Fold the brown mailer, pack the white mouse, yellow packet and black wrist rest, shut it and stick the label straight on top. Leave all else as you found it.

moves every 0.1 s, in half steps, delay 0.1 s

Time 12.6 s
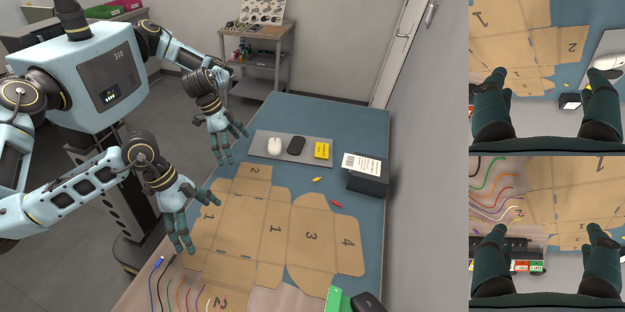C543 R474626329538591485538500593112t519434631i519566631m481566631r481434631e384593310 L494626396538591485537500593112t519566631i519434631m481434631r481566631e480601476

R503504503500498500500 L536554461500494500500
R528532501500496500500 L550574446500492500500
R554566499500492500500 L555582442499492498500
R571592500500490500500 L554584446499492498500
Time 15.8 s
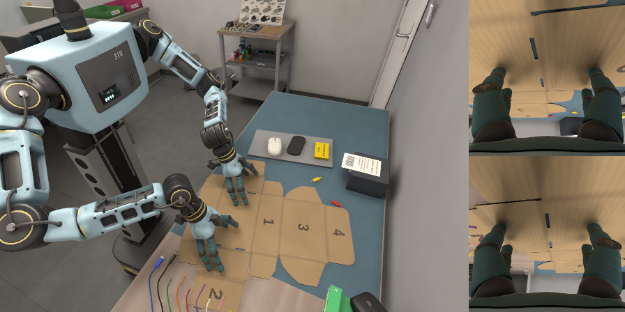C543 R484662336539591487531500595112t519434631i519566631m481566631r481434631e390607319 L503662387538591487532500595112t520567630i519433631m481434631r481566631e473611470

R481506525501530502500 L535506503500530500500t500495502
R468506530500524500500i500498501 L512506511499524498500
R464506526500514500500t501502501 L494506513497514499500
Ri500500501 L489506510t499496502i500507503
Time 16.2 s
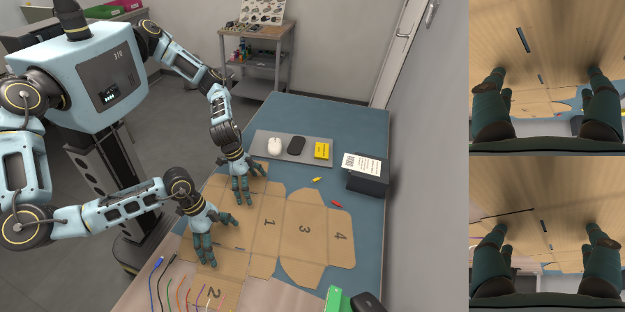C543 R481662339537591482545500589112t519435631i519565631m481566631r481434631e391609320 L507662387536592482545500589112t520566631i519433631m481434631r481566631e474609472

R484506509t501502501 Lt499497501
Li500506502
Rt502501501i500499500 Lt500498501
hold
R497506503 L499506504
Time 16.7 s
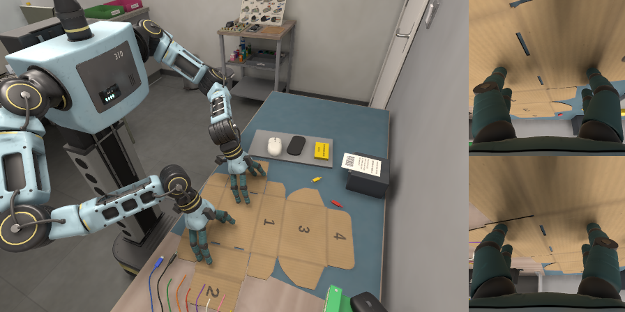C543 R479662340536591481546500589112t518435631i519566632m481566631r481434631e389610320 L506662388536591481546500589112t518565631i519434631m481434631r481566631e475610474

R505504503 L508506504
R514504504500502500500 L518504505500502500500
R521504506500504500500 L528504503500504500500
R521504508500508500500 L533504504500508500500t500499500
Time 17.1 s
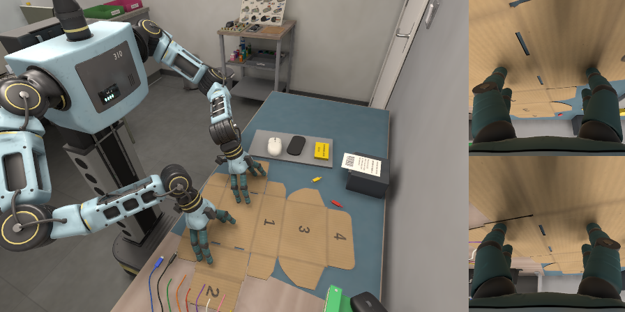C543 R480662340536591481546500589112t520434631i519566631m481566631r481434631e390610321 L507662388536591481547500589112t519564632i519435631m481434631r481566631e475609474

R510504511500512500500 L530506501500512500500
R498504513500518500500t500502500 L525506500500516500500t500501500i500504502
R484504516502520499500 L518504498499520498500
R480504517500520500500t500502500 L513504496499520498500
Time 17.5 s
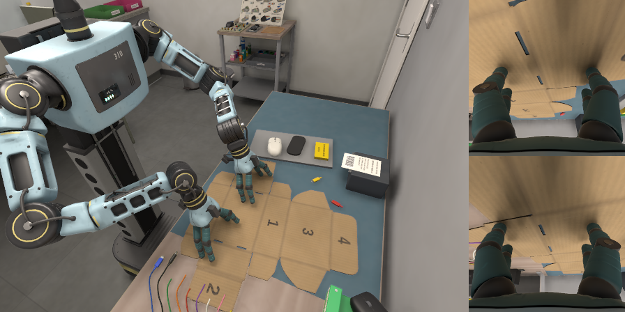C543 R482662342534591478553500585112t519434631i519566631m481566631r481434631e393611323 L512662388534592479552500585112t519565632i519435631m481434631r481566631e476608474

R483504512500516500500t500502501 L508506498499516498500i500503501
Rt500501501i500499500 Lt499501499
R493502504 L503506501
Ri500499500 Li500502501
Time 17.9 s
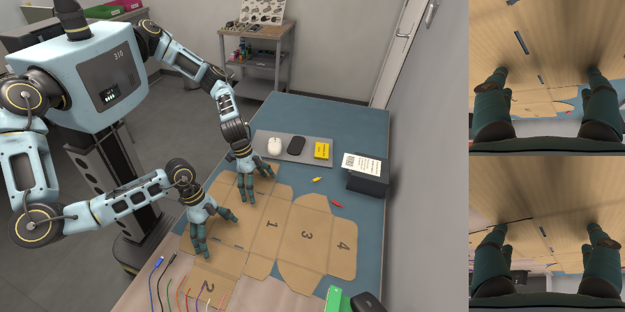C543 R480662344533591476559500581112t518435632i519566631m481566631r481434631e393612324 L513662387533591476559500581112t519566631i519435632m481434631r481566631e476607474

Li500502501
hold
R490504503t501500500 L493504504
R478504509 L483504506502502499500i500502500
R463504514500502500500 L468504511
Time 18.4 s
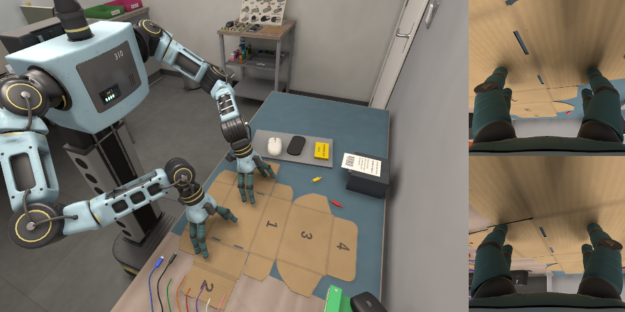C543 R479662344533591476559500580112t518435632i519566631m481566631r481434631e392612324 L513662387533591475559501581112t518566631i519435632m481434631r481566631e476607475

R451502518t501499499i500499501 L455504517i500501500e499504521
R447502517500500500500 L446504520
R449502517500496500500 L442504523500496500500
R454502515500492500500 L441504526500492500500
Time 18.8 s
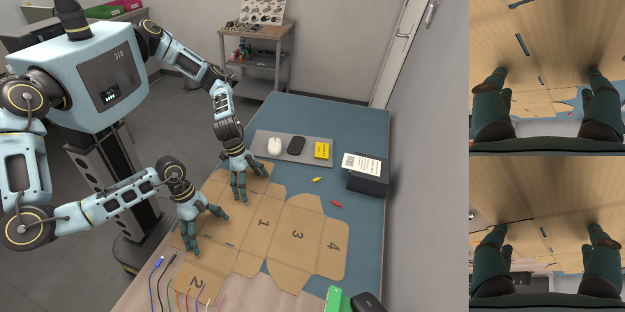C543 R472662346533591475560500580112t518435631i519567631m481566631r481434631e388612322 L506662389532591475560500580112t518566631i519435631m481434631r481566631e476608478

R461502511501486502500 L442504529502486499500i500501501
R473502507501486502500t501499500i500498501 L453504524502486499500t501500501
L470504516i500501501
Lt502499501
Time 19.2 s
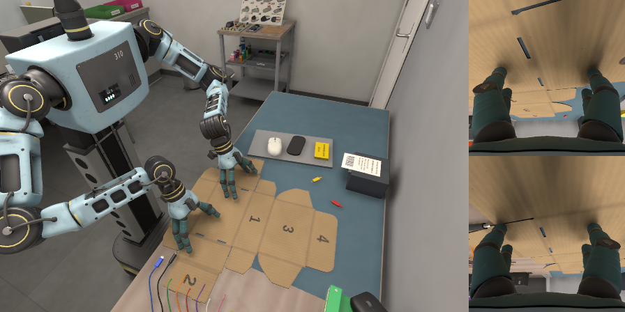C543 R466662348534591478554500584112t519434631i519566631m481566631r481434631e383611320 L498662393534591478554500584112t518567631i519434631m481434631r481566631e474610482

hold
hold
R497504499500494500500 L489504506500494500500i500501500
R499504496500490500500t500499500 L482504510500488500500t501499500
R498502494500486500500 L475504513500484500500
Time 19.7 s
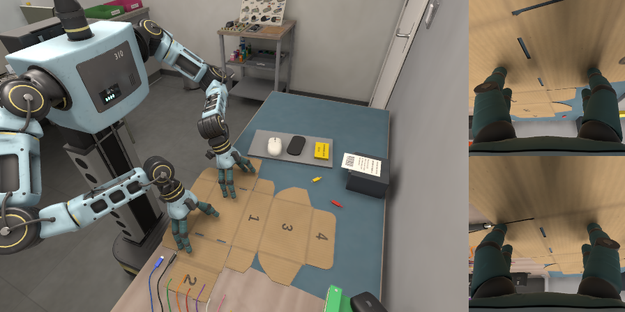C543 R466662348535591479553500585112t519434631i519567631m481566631r481434631e382610320 L497662394535591478553500585112t518567631i519434631m481434631r481566631e474611482

R497500497500484500500 L472502511500484500500t501498500
R496488506501488504500 L480488511
R492476520504492507500t500499499i500498500 L492474507500492500500
R485476551510496518500t500500499 L507468508500492500500
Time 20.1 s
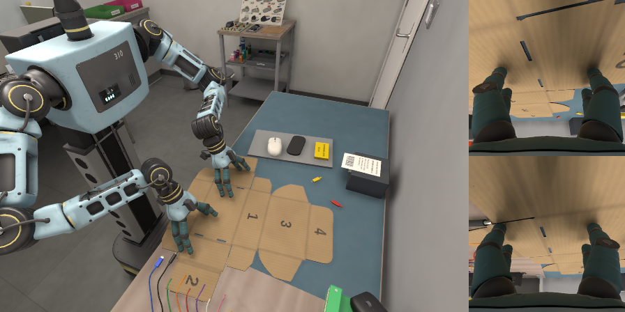C543 R466662348535592482546500589112t519433631i519566631m481566631r481434631e381609318 L493662395536591481546500589112t519566631i519434631m481434631r481566631e473612482

R478486581514498529500t500501500i500500499 L519470513500488500500t500501500
R474496599516498537500i500501500 L528476516500486500500t499501500i500499500
R472502608519498538500 L533480517500486500500
R471504611519498540500i500501500 L533482517500486500500
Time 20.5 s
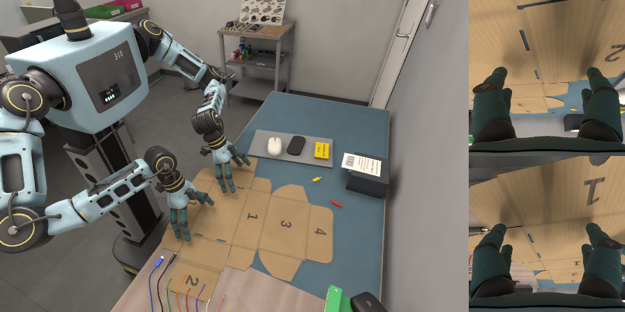C543 R463660358523597489544500590112t519434631i519565631m481566631r481434631e387612321 L495657397537591483540500591112t519566631i519434631m481434631r481566631e474611483

R471504604519498538500 L528482516500486500500
R478502575513498527500 L518486511
L511492507500494500500
R494500515
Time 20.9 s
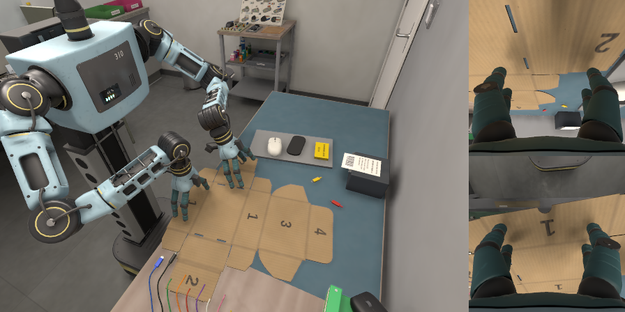C543 R458660375502600499543500590112t519434631i519566631m481566631r481434631e397617330 L500655399538591486533500594112t518566631i519433631m481434631r481566631e475610483

hold
hold
L498500501
hold
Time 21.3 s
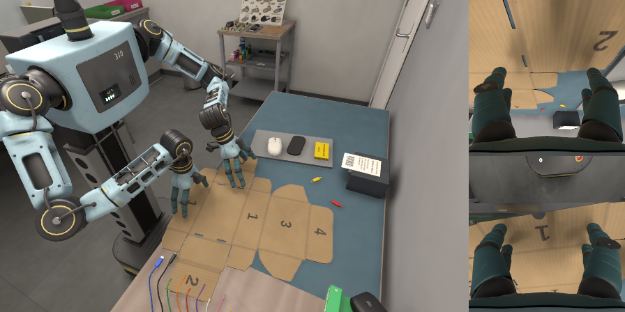C543 R457660377500600500543500590112t519434631i519566631m481566631r481434631e397617331 L501654400538591487532500595112t518566631i519433631m481434631r481566631e475610483

hold
L497500499
R498500501
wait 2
R498510501
R498518501
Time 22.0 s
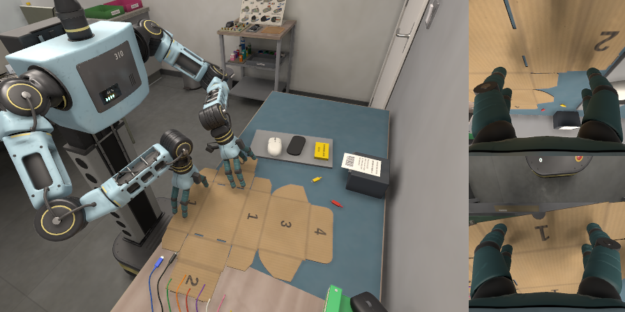C543 R457661377500600500543500590112t519434631i519566631m481566631r481434631e397617331 L501654399538591487532500595112t518566631i519433631m481434631r481566631e475610483

R498524501
R500522500
R501516504499500496500
R502508506497500490500
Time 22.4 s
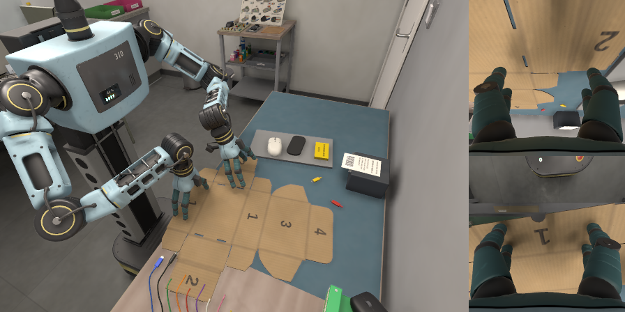C543 R457664377500600500543500590112t519434631i519566631m481566631r481434631e397618331 L501654399538591487532500595112t518566631i519433631m481434631r481566631e475610483

R498506507492500482500
R496504508487502473500
R494504506482502466500t499502501i500501500
R492506507481500460500
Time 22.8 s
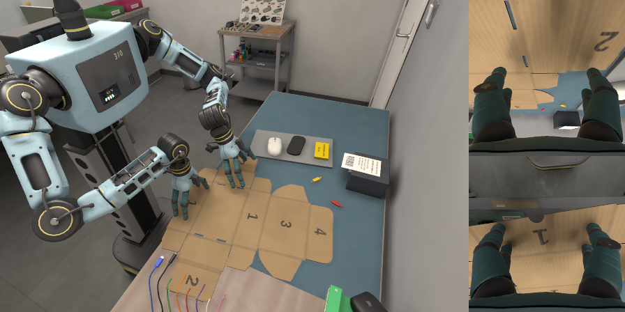C543 R457664377509600496543500590112t519432630i519565631m481566631r481433631e395618331 L501654399538591487532500595112t518566631i519433631m481434631r481566631e475610483

R492508507478500459500
R492510507479500463500t500503502
R493510504485500473500t500504502
R497512503
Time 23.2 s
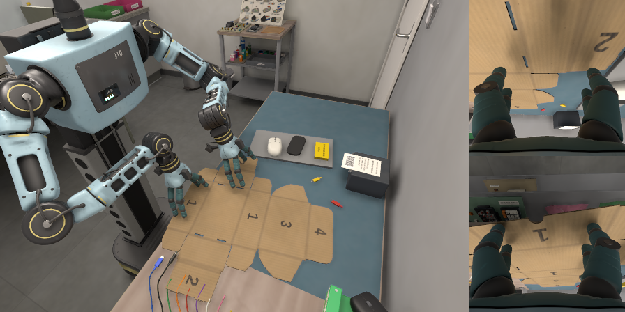C543 R457663378531594486544499590112t518431630i519566631m481566631r481434631e390618329 L501654399538591487532500595112t518566631i519433631m481434631r481566631e475610483

Rt501505502
Rt501506502
hold
Rt502506502
R501512502t502507502
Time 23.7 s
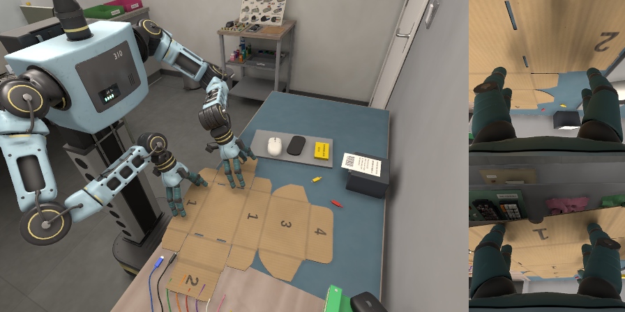C543 R456663378536592483544500590112t518432630i519567631m481566631r481434631e388619329 L501654399538591487532500595112t518566631i519433631m481434631r481566631e475610483

R501508504
R500506506t502507503
R499504511t502507503
R500504513499500498500t501507503
hold
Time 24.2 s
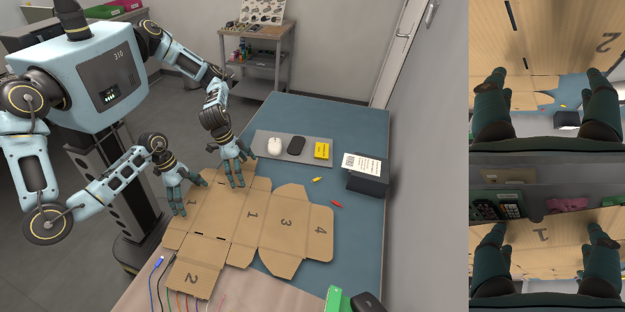C543 R456663379536592482544500590112t519434631i519566631m481566631r481434631e389619329 L501654399538591487532500595112t518566631i519433631m481434631r481566631e475610483

R498508507
R499512503
hold
hold
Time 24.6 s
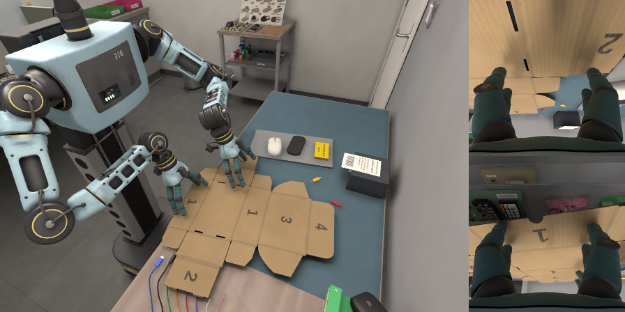C543 R456663379536592482544500590112t519434631i519566631m481566631r481434631e389619330 L501654399538591487532500595112t518566631i519433631m481434631r481566631e475610483

R499508503
Ri500499500
hold
Rt500505502
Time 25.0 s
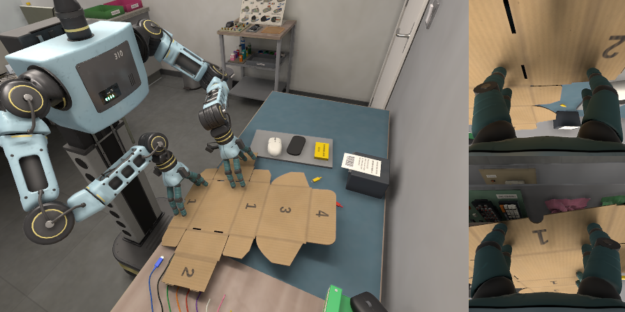C543 R456664379536592482544500590112t519434631i519567631m481566631r481434631e389619330 L501654399538591487532500595112t518566631i519433631m481434631r481566631e475610483

Ri500499500 L498498501
R492510501502502499500 L498492501
R485514501504504501500 L496484501
R477516499508506504500 L491482505
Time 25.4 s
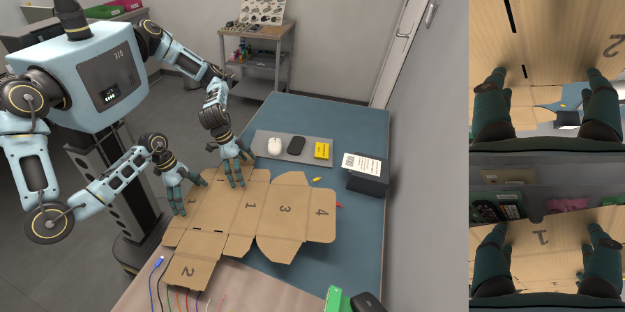C543 R456664379536592482544500590112t518435632i519567630m481566631r481434631e389619330 L501654399538591487532500595112t518566631i519433631m481434631r481566631e475610483

R474516498509508508500t501504501 L484484508
R480512496512506517500i500498501e498494492 L483490506
R491506497515504527500
R501502496518502534500t501502500i500497501
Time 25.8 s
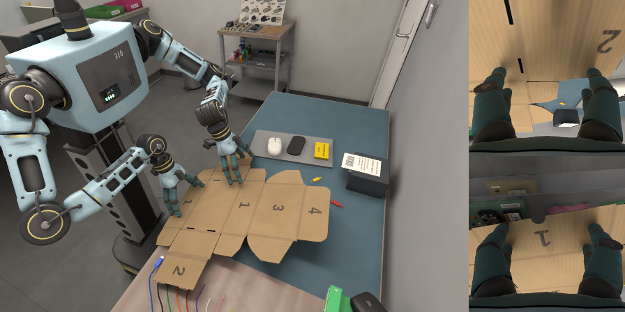C543 R452666379529594485547499588112t518437632i519567630m481568630r481434631e387619329 L498651400538591487532500595112t518566631i519433631m481434631r481566631e475609483

R503500495520502536500t501501500m500498501
R503498495517500532500t501500500m500497501
R501494497515500527500
R499482498t501499500i500497502
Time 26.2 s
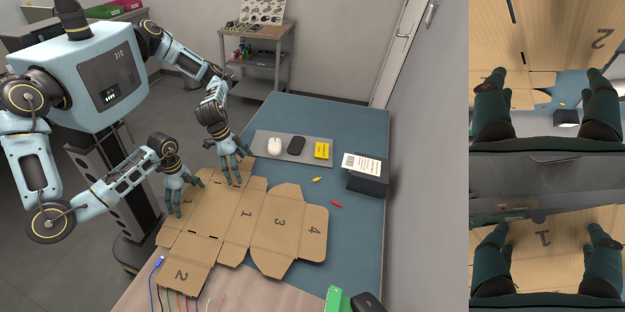C543 R452665379511599494548500588112t518437632i519567630m481568630r481435631e391619329 L498651400538591487532500595112t518566631i519433631m481434631r481566631e475609483

R501470497504500505500t501499500m500497502r500499500
R523468482497496490500t501498500i500500501m500499501
R549478465491492480500t500498500i500501500
R572488449487488473500i500502499m500501499
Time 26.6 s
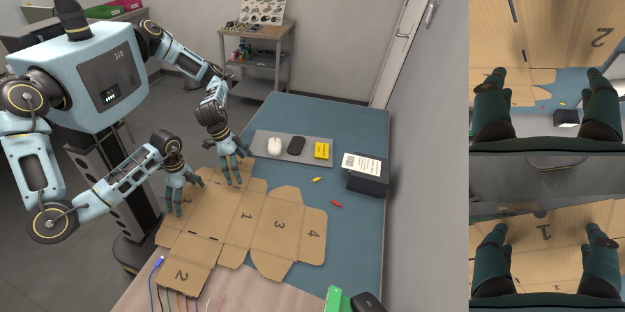C543 R454661377509600496547499588112t519435632i519565632m481565632r481434631e393618329 L498651400538591487532500595112t518566631i519433631m481434631r481566631e475609483

R580494442486488469500i500501499 L498504501
R582494442486486469500 L496526501500502500500
R580494442486486469500 L494550500500506500500
R570500450487488473500 L494556500
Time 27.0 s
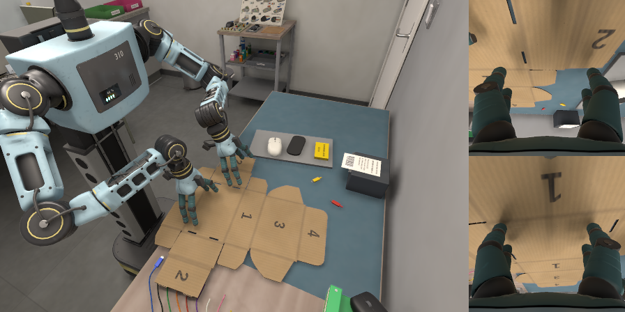C543 R468660368525596490540499592112t519434632i519566631m481566631r481433631e394614326 L498653400538591487533500594112t518566631i519433631m481434631r481566631e475610483

R556508458488490477500 L494548502
R536518474 L496534501
R517522488 L496526501
R505518496 L497518503
